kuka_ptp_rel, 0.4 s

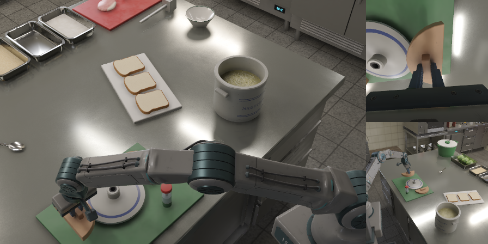R joints 26 62 -22 56 12 53 38, 617 -458 106, 5 -25 -97, 98 18 0, 16. Torso joints 592. Base. Camera 727 280 1159, -37 -59 -71, -85 53 0

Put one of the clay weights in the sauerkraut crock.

PTP_REL {A1 1.31, A2 -9.58, A3 -3.45, A4 16.48, A5 0.62, A6 -5.02, A7 2.55}
GRIP(0.0)
